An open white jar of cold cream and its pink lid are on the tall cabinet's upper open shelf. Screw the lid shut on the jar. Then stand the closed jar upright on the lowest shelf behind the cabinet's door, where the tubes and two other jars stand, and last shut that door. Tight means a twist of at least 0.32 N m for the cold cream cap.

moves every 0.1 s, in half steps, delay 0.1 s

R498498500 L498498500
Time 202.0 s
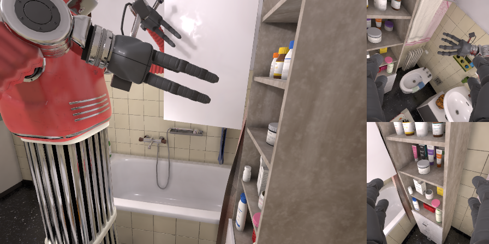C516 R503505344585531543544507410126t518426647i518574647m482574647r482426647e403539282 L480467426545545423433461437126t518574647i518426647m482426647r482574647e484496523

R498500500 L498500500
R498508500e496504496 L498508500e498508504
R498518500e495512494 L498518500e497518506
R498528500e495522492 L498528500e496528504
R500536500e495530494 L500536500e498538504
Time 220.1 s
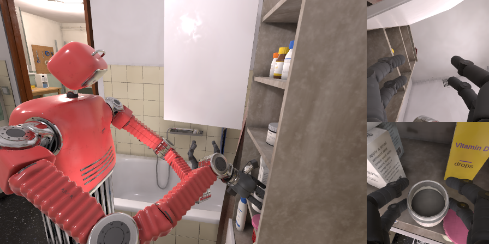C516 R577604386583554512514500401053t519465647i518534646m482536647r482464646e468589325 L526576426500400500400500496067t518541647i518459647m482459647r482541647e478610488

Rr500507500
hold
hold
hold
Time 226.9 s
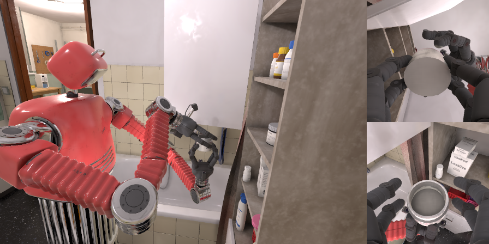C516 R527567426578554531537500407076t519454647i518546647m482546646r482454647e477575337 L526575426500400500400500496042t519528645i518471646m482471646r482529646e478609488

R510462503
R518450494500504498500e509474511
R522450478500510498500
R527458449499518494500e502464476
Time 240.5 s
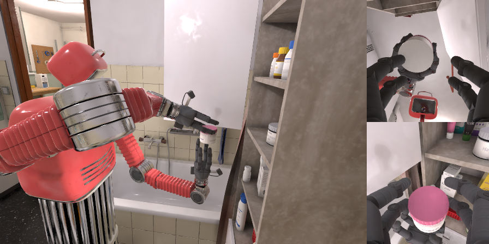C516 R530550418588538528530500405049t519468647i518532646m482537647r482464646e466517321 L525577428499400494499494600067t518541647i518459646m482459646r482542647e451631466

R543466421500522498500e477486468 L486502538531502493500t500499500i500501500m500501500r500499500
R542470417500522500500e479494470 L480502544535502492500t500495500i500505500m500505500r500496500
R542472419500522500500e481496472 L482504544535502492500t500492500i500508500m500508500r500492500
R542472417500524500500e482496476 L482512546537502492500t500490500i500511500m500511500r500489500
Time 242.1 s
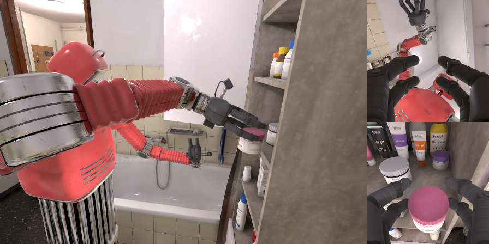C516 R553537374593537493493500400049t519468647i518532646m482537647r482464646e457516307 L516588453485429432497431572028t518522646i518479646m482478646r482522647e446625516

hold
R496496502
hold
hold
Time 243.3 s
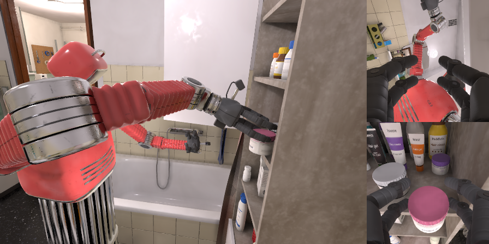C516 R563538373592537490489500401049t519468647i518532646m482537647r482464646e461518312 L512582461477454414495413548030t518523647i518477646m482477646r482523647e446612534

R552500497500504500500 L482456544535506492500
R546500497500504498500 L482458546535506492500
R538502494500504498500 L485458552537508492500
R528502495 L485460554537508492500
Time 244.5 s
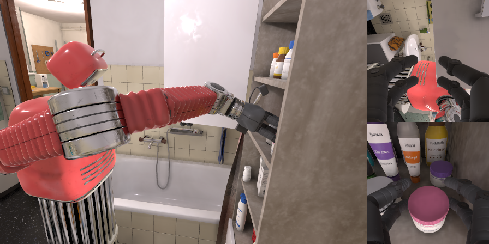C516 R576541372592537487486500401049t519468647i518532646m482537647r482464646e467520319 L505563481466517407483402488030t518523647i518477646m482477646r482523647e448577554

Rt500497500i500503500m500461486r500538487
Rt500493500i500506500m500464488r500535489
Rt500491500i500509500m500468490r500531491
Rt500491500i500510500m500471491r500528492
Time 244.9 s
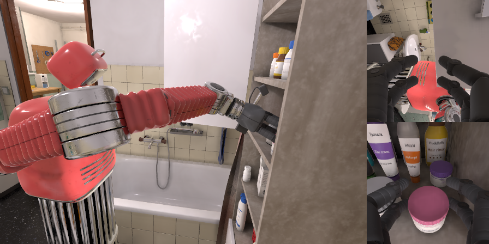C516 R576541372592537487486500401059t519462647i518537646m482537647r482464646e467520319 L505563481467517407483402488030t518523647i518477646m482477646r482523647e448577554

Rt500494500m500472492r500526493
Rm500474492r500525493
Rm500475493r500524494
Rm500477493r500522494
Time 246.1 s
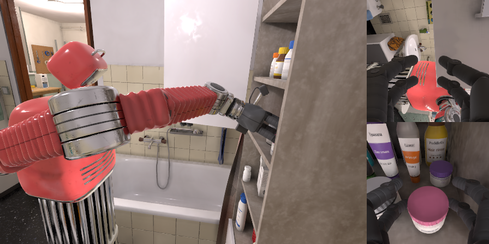C516 R576541372592537487486500401072t519456647i518544646m482537646r482463646e467520319 L505563481467517407484402488030t518523647i518477646m482477646r482523647e448577554

Rm500489499r500510499
Rm500490499r500509499
Rm500492499r500508499
Rm500493500r500506500
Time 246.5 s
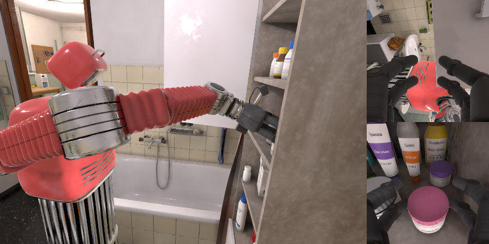C516 R576541372592537487485500401072t519456647i518544646m482537646r482462646e467520319 L505563481467517407484402488030t518523647i518477646m482477646r482523647e448577554

Rm500494500r500505500
Rm500496500r500504500
Rm500497500r500503500
Rm500498500r500501500
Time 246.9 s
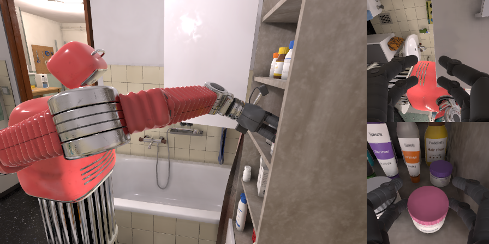C516 R576541372592537487485500401072t519456647i518544646m482538646r482462646e467520319 L505563481467517407484402488030t518523647i518477646m482477646r482523647e448577554

Rm500499500r500501500
Rm500500501r500499500
Rm500501500r500498500
Rm500502500r500497500
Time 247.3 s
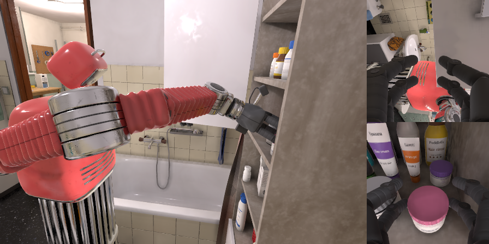C516 R576541372592537487486500401072t519456647i518544646m482539647r482461646e467520319 L505563481467517407484402488030t518523647i518477646m482477646r482523647e448577554

Rm500503500r500496500
Rm500504500r500496500
Rm500504500
Rr500498500
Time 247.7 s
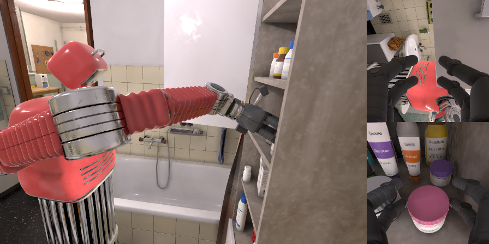C516 R576541372592537487486500401072t519456647i518544646m482543647r482457646e467520319 L505563481467517407484402488030t518523647i518477646m482477646r482523647e448577554

hold
hold
hold
hold
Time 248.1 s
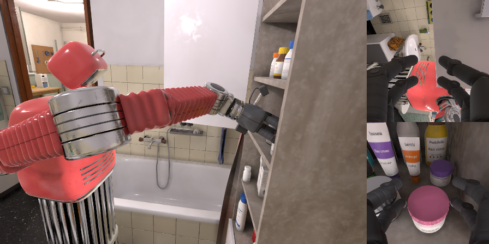C516 R576541372592537487486500401072t519456647i518544646m482544647r482456646e467520319 L505563481467517407484402488030t518523647i518477646m482477646r482523647e448577554

hold
R500498498
hold
hold
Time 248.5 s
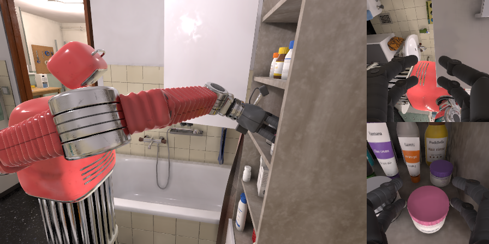C516 R576541371592537487486500401072t519456647i518544646m482544647r482456646e467520319 L505563481467517407484402488030t518523647i518477646m482477646r482523647e448577554

hold
R482496502 L492472497516500496500
R466494505 L487448495529502493500
R446492507 L483436496537502490500
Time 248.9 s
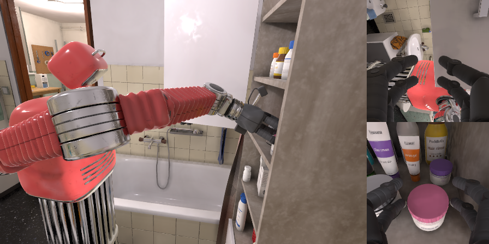C516 R573541372592537487486500401072t519456647i518544646m482544647r482456646e466520317 L504558480466528410481404478030t518523647i518477646m482477646r482523647e451574554

R433494509 L486440499535502492500
R421494510e473480472 L488448503529500493500
R413494511 L492458503523500494500
R419494510 L494474503514500497500
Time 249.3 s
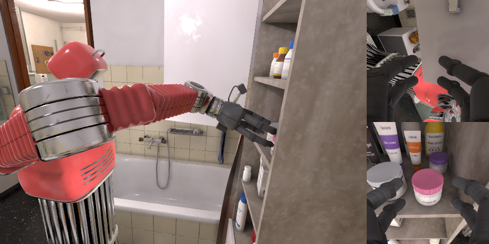C516 R560540374592537487486500401072t519456647i518544646m482544647r482456646e462517313 L502549481468547418476412459030t518523647i518477646m482477646r482523647e456568552

R438494508 L496490500
R465498508
hold
hold
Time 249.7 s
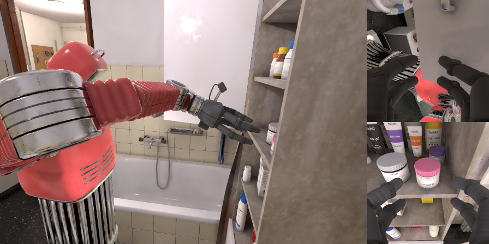C516 R549540375592537487486500401072t519456647i518544646m482544647r482456646e458515310 L501548481468550420476414456030t518523647i518477646m482477646r482523647e458566551

R498496500
R496496496 L498498498
R480496484500496502500 L493498487
R462496466500494504500 L487496471500498500500
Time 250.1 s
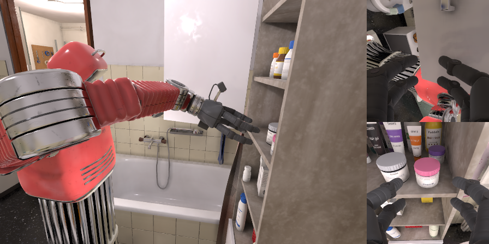C516 R549540375592537487486500401072t519456647i518544646m482544647r482456646e458515310 L501548480468550420476414456030t518523647i518477646m482477646r482523647e458566551

R444496445501492506500 L481496452500494500500
R433496432501490508500e428508423 L476496438500488500500
R425498427499490510500 L472498422500480500500
R422496425499490510500 L469498409500474500500
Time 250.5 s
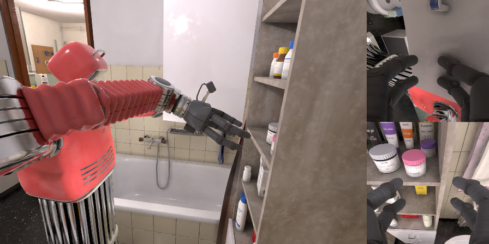C516 R537540363591542493492500400072t519456647i518544646m482544647r482456646e447516297 L498548470473550418479414454028t518522646i518477646m482477646r482523647e458567551

R422496423501488510500 L472496398500468500500e489490509
R424498423501488510500 L479496393498466498500
R425496427501490510500 L489498389498464498500
R429496431499490510500 L497498388500464500500
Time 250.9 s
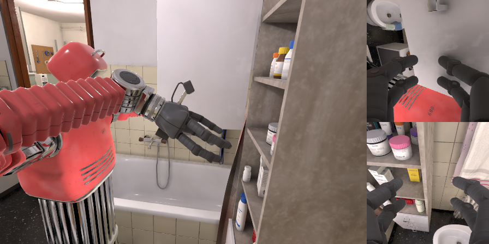C516 R518540346587548501501500400072t519456647i518544646m482544647r482456646e422525278 L493548445495550414491414450029t518522646i518477646m482477646r482523647e459566551

R442498441499492508500 L507496391500466500500
R455498454501494506500 L515496390498466500500
R476498476500496504500 L523496391498466498500
R493498493 L532496394500466498500
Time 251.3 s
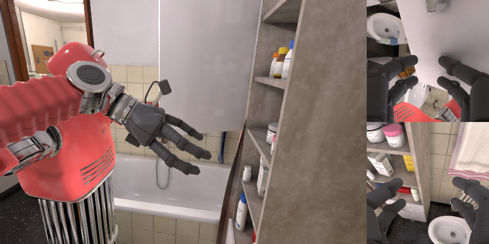C516 R509540336585552505506500400072t519456647i518544646m482544647r482456646e410532273 L496548424513550415502414449030t518523646i518477646m482477646r482523647e470564542

L542496397500464500500
L551496403500464500500
L557496406500464498500
L563496407500464498500
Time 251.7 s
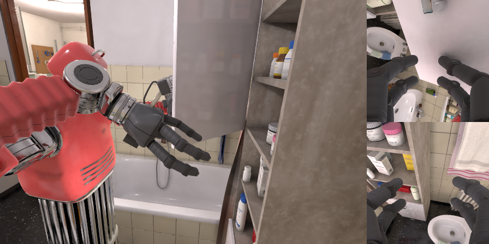C516 R509540336585552506507500400072t519456647i518544646m482544647r482456646e409533272 L505548403534551421514414451029t518523646i518477646m482477646r482523647e487559523

L570498415500464498500
L573498425500466498500
L574498434500468500500
L573496445500470500500
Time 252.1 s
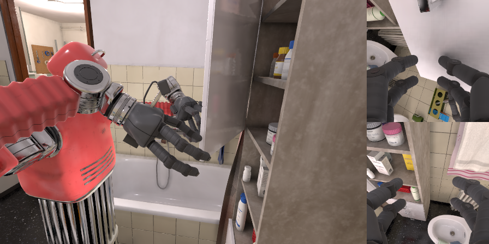C516 R509540336585552506507500400072t519456647i518544646m482544647r482456646e409533272 L522548384554550432526414457030t518523646i518477646m482477646r482523647e498555497

L572498453500472498500
L567498461500474498500
L561498470500476500500
L554496475500480500500
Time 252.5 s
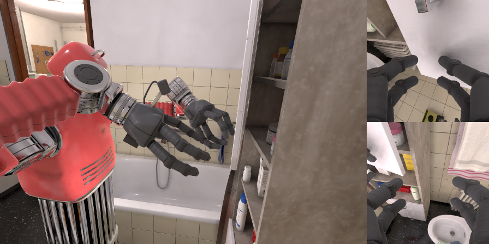C516 R509540336585552506507500400072t519456647i518544646m482544647r482456646e409533272 L535548376564550442533414462030t518523646i518477646m482477646r482523647e499553486

L546496479500484498500
L541498484500486498500e501488470
Re496494500 L533498489500488500500
L527496493500490500500
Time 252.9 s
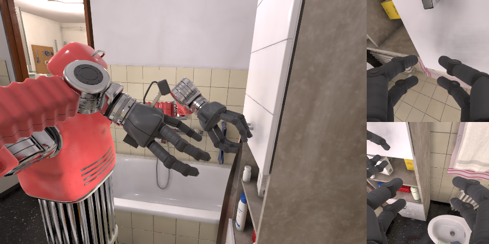C516 R509540336585553506507500400072t519456647i518544646m482544647r482456646e408532272 L546548372571550450538414466030t518523647i518477646m482477646r482523647e500550476

L520494494500494498500
L512500497500496500500
L506498497
L502496500500498500500
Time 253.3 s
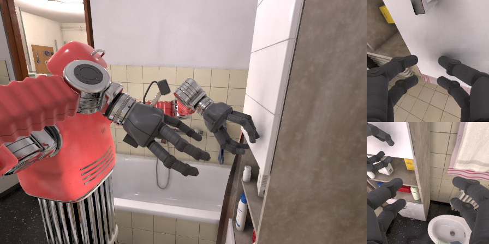C516 R508540336585552506507500400072t519456647i518544646m482544647r482456646e408532272 L549548371572550453539414467029t518522646i518477646m482477646r482523647e500549474

hold
hold
Lt501502501
Lt501503501
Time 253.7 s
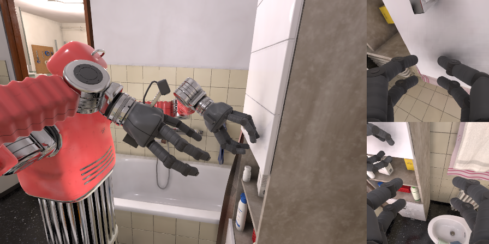C516 R508540336585552506507500400072t519456647i518544646m482544647r482456646e408532272 L549548371573550453539414468028t518521646i518477646m482477646r482523647e500549474

R500498500
hold
Lt500504501
hold
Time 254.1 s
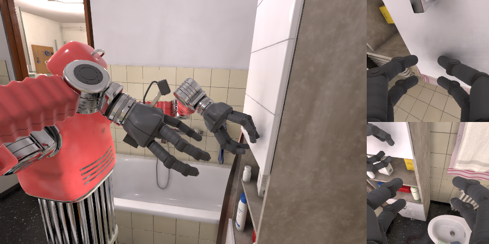C516 R509540336585552506507500400072t519456647i518544646m482544647r482456646e408532272 L549548370573550453539414467028t519521646i518477646m482477646r482523647e500549474

hold
L485498512t500508501i500496500m500496500r500503500
L466498523t500513501i500493500m500493500r500507500
L445498536t500511500i500490500m500490500r500510500
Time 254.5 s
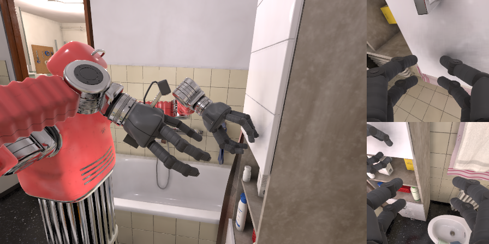C516 R509540336585553506507500400072t519456647i518544646m482544647r482456646e408532272 L546548373573550453539414468039t518529647i518474646m482474646r482526647e500549476

L434496541t500509499i500489500m500489500r500511500
L430496543t500508499i500488500m500488500r500512500
L432498541t500508500i500489500m500489500r500511500
L441500536
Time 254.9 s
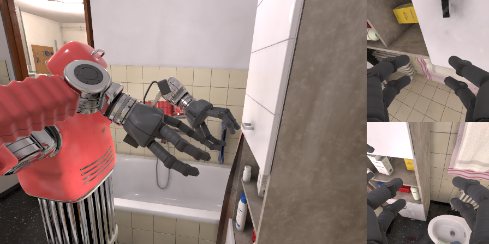C516 R509540336585552506507500400072t519456647i518544646m482544647r482456646e408532272 L534547381573550453538413468060t518539646i518463647m482463647r482537647e500550482

R498498500 L455498529
L473498515
hold
hold
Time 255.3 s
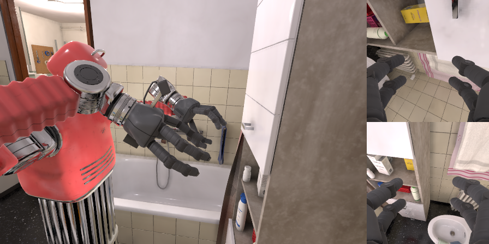C516 R509540336585552506507500400072t519456647i518544646m482544647r482456646e408532272 L526548386573550453539414468070t518543647i518458646m482457646r482543647e499550487

hold
hold
hold
hold
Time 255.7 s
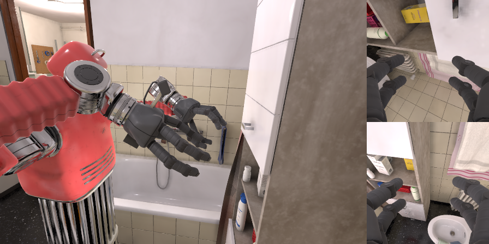C516 R509540336585552506507500400072t519456647i518544646m482544647r482456646e408532272 L526548386573550453539414468070t518543647i518458646m482457646r482543647e499550487

hold
hold
hold
hold
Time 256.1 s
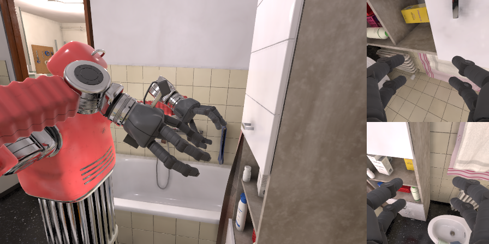C516 R509540336585552506507500400072t519456647i518544646m482544647r482456646e408532272 L526548385573550453539414468070t518543647i518458646m482457646r482543647e499550487

hold
hold
hold
hold
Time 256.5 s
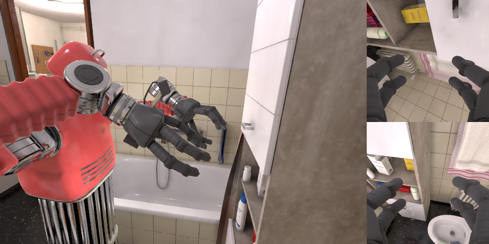C516 R509540336585552506507500400072t519456647i518544646m482544647r482456646e408532272 L526548385573550453539414468070t518543647i518458646m482457646r482543647e499550487

hold
hold
hold
hold
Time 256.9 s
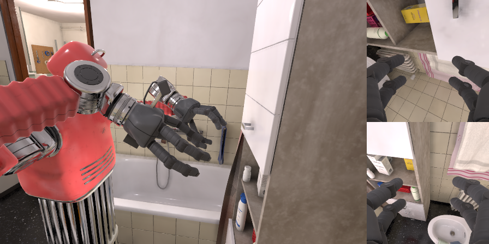C516 R509540336585552506507500400072t519456647i518544646m482544647r482456646e408532272 L526548385573550453539414468070t518543647i518458646m482457646r482543647e499550487

done
